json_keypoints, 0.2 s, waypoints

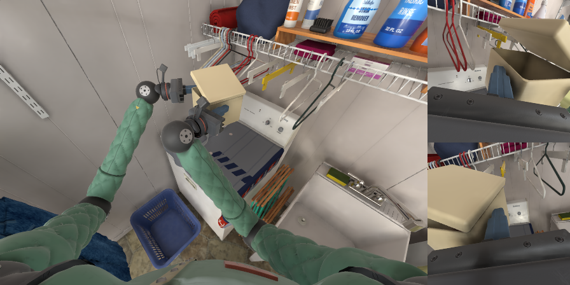R 598 -23 453, 77 -63 -10, -63 -77 0, 0. L 728 68 456, 17 -99 1, -99 -17 0, 0. Head 1 47. Camera 142 7 780, 67 1 -74, 2 -100 0
{"right": {"points": [505.7, 53.0, 466.0, 604.3, -15.0, 453.5, 591.6, -30.5, 453.5]}, "left": {"points": [708.3, 186.4, 455.0, 718.6, 66.4, 456.2, 738.3, 69.8, 456.2]}, "head": [0.021, 0.825]}

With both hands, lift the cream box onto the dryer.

{"right": {"points": [507.3, 53.6, 407.2, 607.2, -12.7, 396.1, 594.8, -28.4, 396.2]}, "left": {"points": [704.9, 179.2, 398.1, 712.2, 59.0, 398.6, 732.2, 61.9, 398.5]}}
